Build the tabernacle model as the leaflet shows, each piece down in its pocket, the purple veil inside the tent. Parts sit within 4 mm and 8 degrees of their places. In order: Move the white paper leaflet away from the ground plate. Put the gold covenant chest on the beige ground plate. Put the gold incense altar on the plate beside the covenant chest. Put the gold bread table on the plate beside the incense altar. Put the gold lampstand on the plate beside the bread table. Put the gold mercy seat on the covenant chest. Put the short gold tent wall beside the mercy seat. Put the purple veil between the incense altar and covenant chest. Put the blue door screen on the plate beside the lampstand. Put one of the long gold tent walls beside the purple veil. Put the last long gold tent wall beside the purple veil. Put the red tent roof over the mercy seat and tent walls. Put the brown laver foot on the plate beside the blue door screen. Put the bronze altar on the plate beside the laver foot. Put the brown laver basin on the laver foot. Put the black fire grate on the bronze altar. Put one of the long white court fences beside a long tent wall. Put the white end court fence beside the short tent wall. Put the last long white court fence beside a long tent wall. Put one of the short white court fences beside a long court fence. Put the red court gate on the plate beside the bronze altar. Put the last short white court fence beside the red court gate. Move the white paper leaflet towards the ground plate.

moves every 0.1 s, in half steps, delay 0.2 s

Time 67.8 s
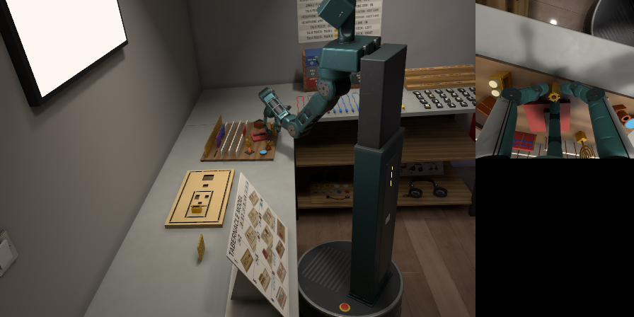C528 R519734747501600500461500408022t500480652i517510653m483510653e546701680

Rt500502499i496498498m504498498
Rt500506496i490494494m510494494
Rt500511494i485491490m515491490
Rt500511494
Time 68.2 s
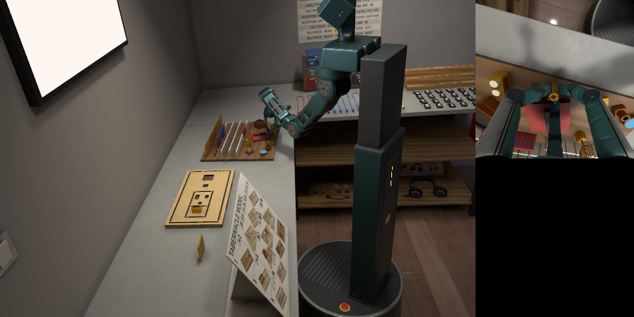C528 R519734747501600500461500408016t500483653i514508653m486508653e546701680

hold
Rt500510495
hold
hold
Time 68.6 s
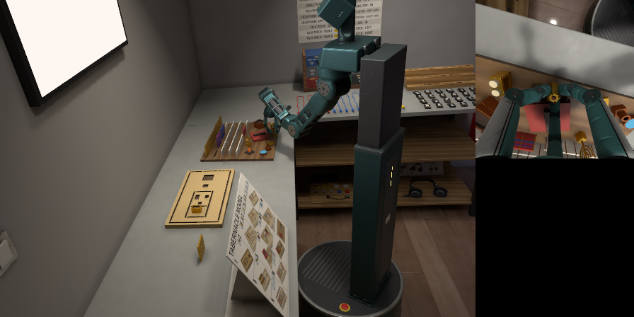C528 R519734747501600500461500408014t500485651i513508652m486508652e546701680

R500492500
R500486500
R500482500
R500482500
R500484500
R500488500
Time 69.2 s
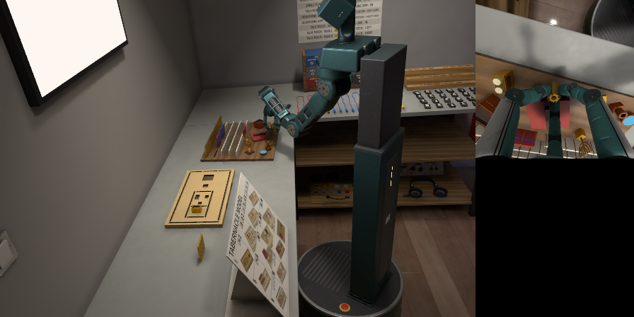C528 R519732747500600500461500408014t500485651i513508652m486508652e546701680

hold
hold
hold
R500490498
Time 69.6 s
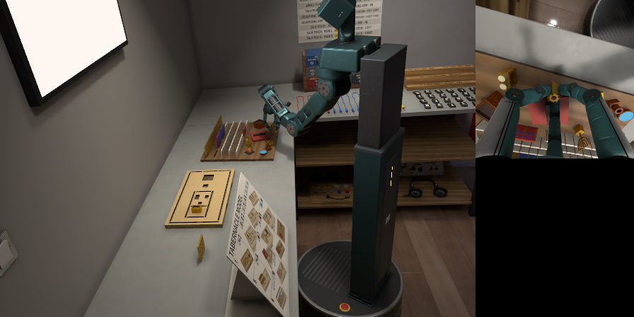C528 R519729747501600500461500408014t500485651i513508652m486508652e545700681

R497478494500498500500
R488468483500492500500
R478464466500486500500
R461464442500478498500
R448470422498470498500
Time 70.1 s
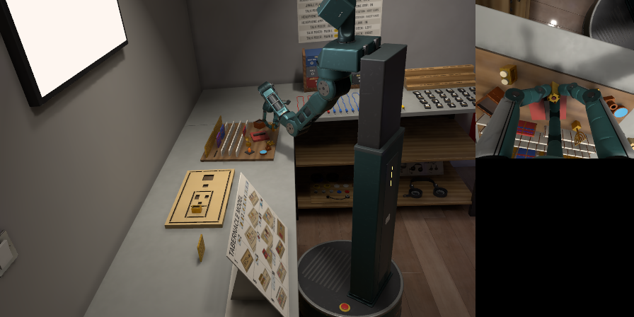C528 R518725745500600500464500407014t500485651i513508652m486508652e544699681

R443476412498468498500
R443482410498466498500
R441488410498466498500
R441492410498466498500
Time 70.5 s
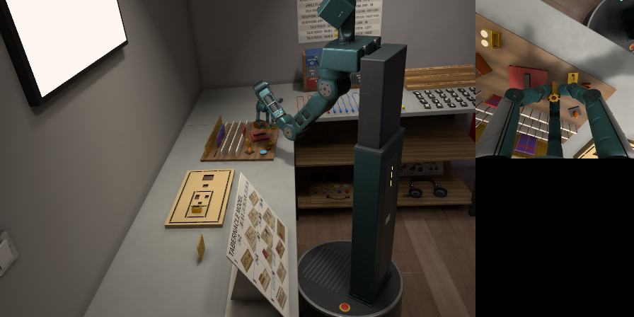C528 R508719730501600500483500401014t500485651i513508652m486508652e539702674

R441492410498466500500
R441494410498466500500
R443496410498468498500
R443496410498468498500
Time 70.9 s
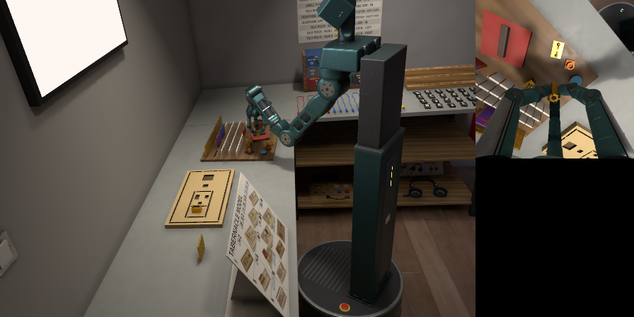C528 R495716711502600500509500400014t500485651i513508652m486508652e534704664

R443498410498466500500
R443498410498466500500
R443500410498466500500
R443500410498466500500
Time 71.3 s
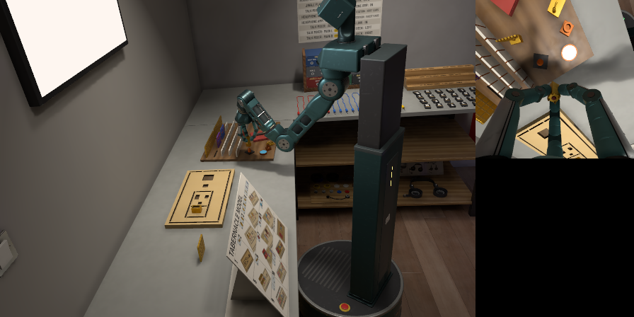C528 R483716691504600500533499406014t500485651i513508652m486508652e529704655

R443500408498466500500
R443500408498468500500
R443502410498468500500
R443504410498468500500
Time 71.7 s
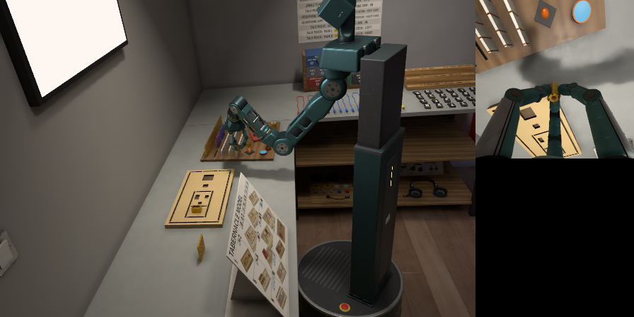C528 R470716671504600500556498417014t500485651i513508652m486508652e524703645

R445504408496468502500
R445504408498468502500
R447506408498468502500
R447506408498468502500
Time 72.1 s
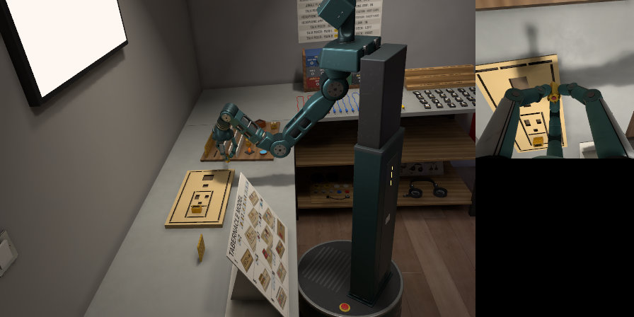C528 R458716651504600500575497433014t500485651i513508652m486508652e519700636

R447508408498468502500
R445510408498468502500
R447514410498466502500
R449518409498466502500
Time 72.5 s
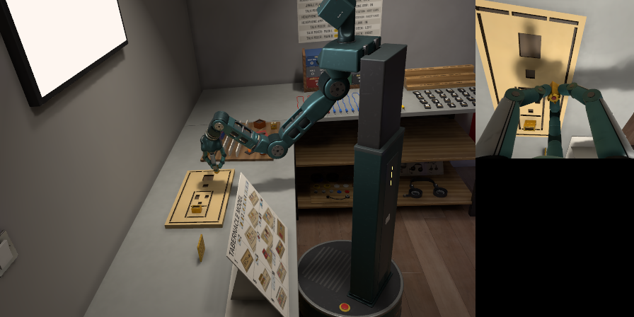C528 R446718631504600501588497453014t500485651i513508652m486508652e515696627

R449524409498466502500
R452530415498468502500
R464534436498476504500
R477534460498482504500
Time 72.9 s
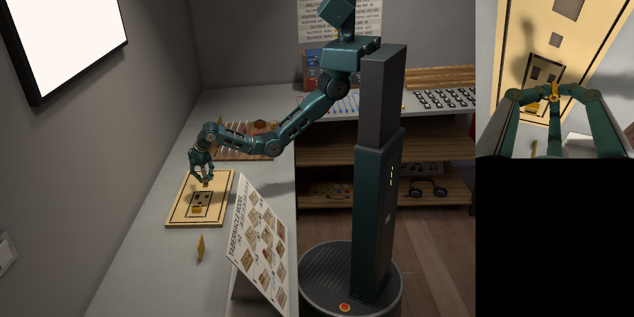C528 R435722611504600501597497477014t500485651i513508652m486508652e510688619

R488528481
R495518495
hold
R500504500t500509496i485492491m515491491
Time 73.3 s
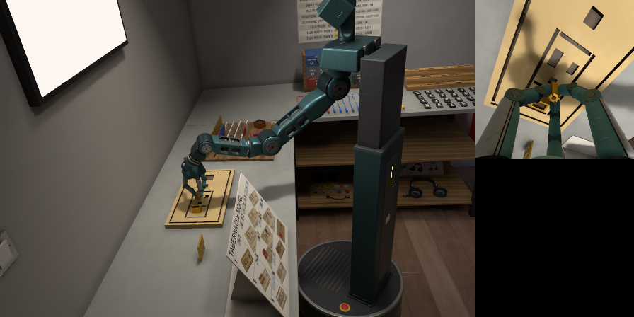C528 R429729601502600501600498491014t500485651i513508652m486508652e508684615

hold
R500500500500498500500
hold
hold
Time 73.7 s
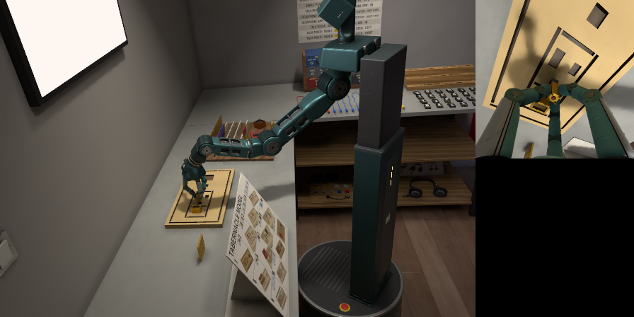C528 R429730601502600501600498491014t500484652i513508652m486508652e508685615

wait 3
R500502502
R500506502500500502500
R500510502
R500510502
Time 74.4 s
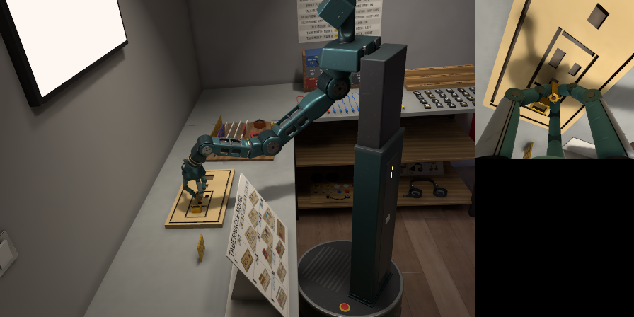C528 R429730601502600501600498492014t500484652i513508652m486508652e508685615

R500510502
R500510500
R500510500
R500510500
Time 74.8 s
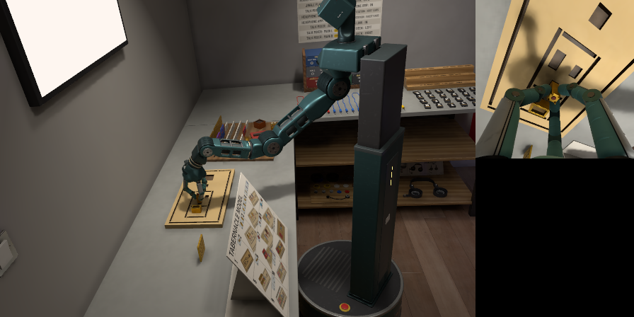C528 R429732601501600501600499492014t500484652i513508652m486508652e509686615

R500510500
R500510500
R500508500
hold
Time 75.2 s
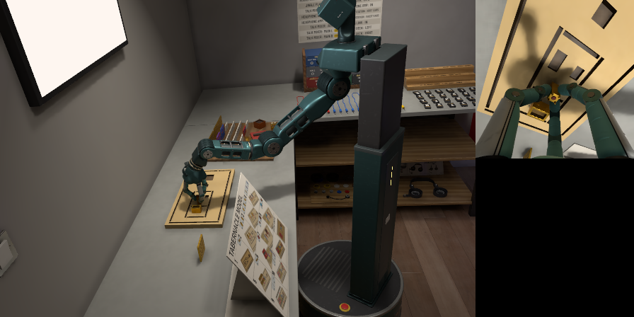C528 R429735601501600501600499492014t500484652i513508652m486508652e509686615

hold
Rt500505498i492496496m508496496
Rt500501500i499500500m501500500
Rt500499500i501500500m499500500
Rt500498500i501501500m499501500
Rt500498499i501501499m499501499
Rt500497500i502501500m498501500
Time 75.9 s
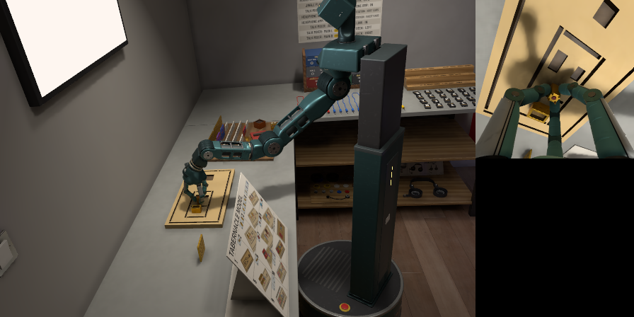C528 R429735601501600501600499492018t500483652i515508653m485509653e509686615

Rt500497500i503502500m497502500
Ri503502500
Rm498501500
Rt500499500i502501500
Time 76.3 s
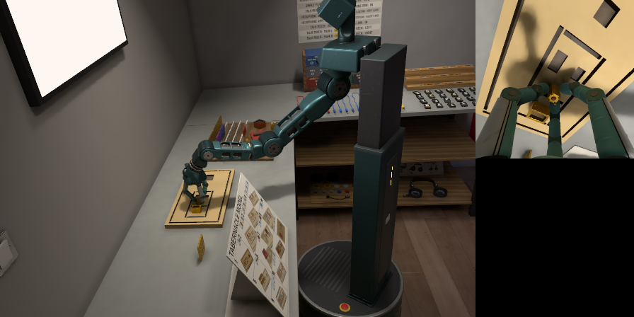C528 R429736601501600501600499492023t500480652i517510652m483510652e509686615

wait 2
Rt500499501
Rm499500500
hold
R500490502
R500474502
R503456506
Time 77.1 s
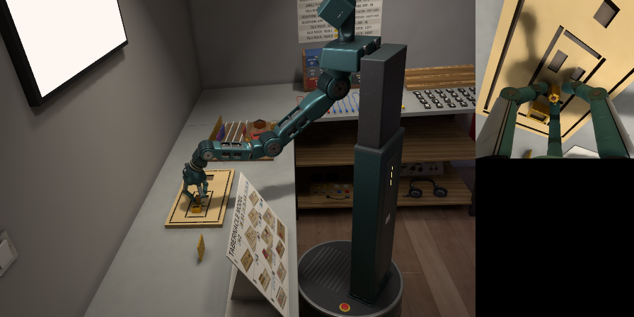C528 R429736601501600501600499492028t500478653i519511652m481511652e509686615

R510442513500504500500
R520440532500512500500
R533448558500520498500
R544460581500526498500
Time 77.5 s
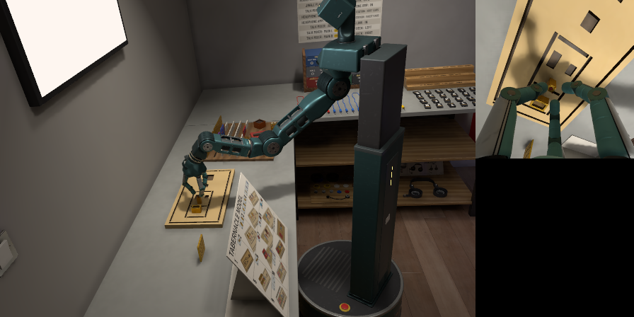C528 R430725603500600501599500490028t500478653i519511652m481511652e509686616

R549470591500530498500
R551482593500532498500
R552488595500532498500
R550492597500532496500
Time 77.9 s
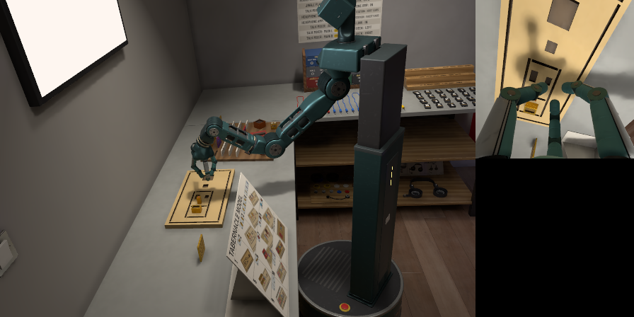C528 R440717620501600500595499470028t500478653i519511652m481511652e512692622

R550494597500532496500
R550496597500532498500
R550496597502532498500
R548496597502534498500
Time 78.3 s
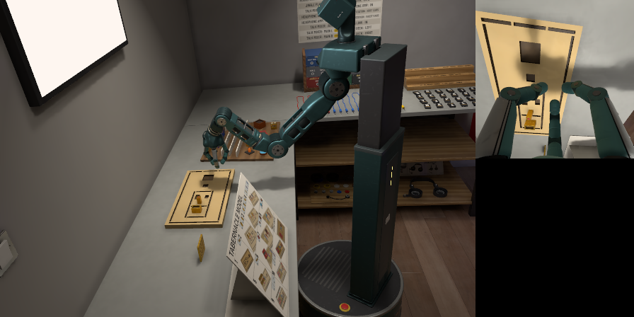C528 R451715641501600499586498448028t500478653i519511652m481511652e516697631

R548498597502534498500
R550498597502534498500
R550498597500532498500
R548498597500532498500
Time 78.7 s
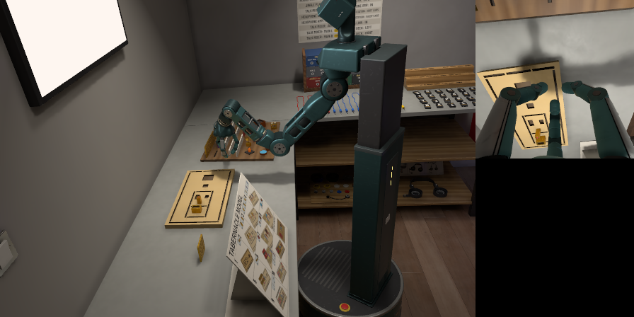C528 R461715662502600499570498429028t500478653i519511652m481511652e520701641

R548498595502534498500
R548498595502534500500
R548498595502534500500
R548500597502532498500
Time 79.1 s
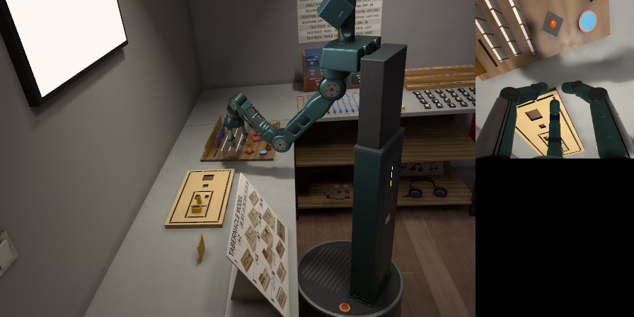C528 R472714683502600498550497413028t500478653i519511652m481511652e524702651

R548500597502532498500
R548500597502534500500
R548500595502532500500
R550500595502532500500
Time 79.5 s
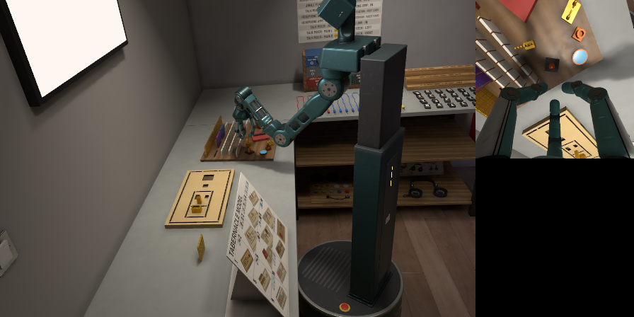C528 R482714704502600498527497404028t500478653i519511652m481511652e527701661

R550500595502532500500
R550502597502530500500
R550502595502530500500
R550504595502530500500
